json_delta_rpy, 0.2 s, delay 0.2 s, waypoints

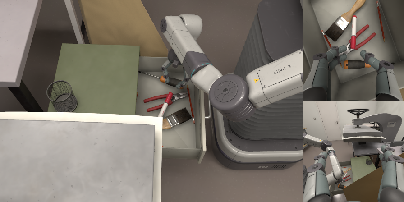R 593 -184 624, 19 97 -14, 98 -18 3, 126, tips 0 -75 146, 12 74 147, -12 74 147. L 482 53 96, 20 40 -89, 90 -44 0, 32, tips 0 25 146, 12 -24 146, -12 -24 146. Camera 576 702 1157, -1 -47 -88, -100 1 0

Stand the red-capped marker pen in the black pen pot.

{"right": {"position": {"x": -0.3, "y": 0.2, "z": 0.2}, "rotation": {"roll": 0.1, "pitch": 0.3, "yaw": -0.2}}, "left": {"position": {"x": 0.0, "y": 2.0, "z": -6.0}, "rotation": {"roll": -0.3, "pitch": 0.4, "yaw": 0.0}, "thumb": {"thumb_x": 0.0, "thumb_y": 0.2, "thumb_z": 0.0}, "index": {"index_x": 0.0, "index_y": -0.1, "index_z": -0.1}, "middle": {"middle_x": 0.0, "middle_y": 0.4, "middle_z": 0.2}}}
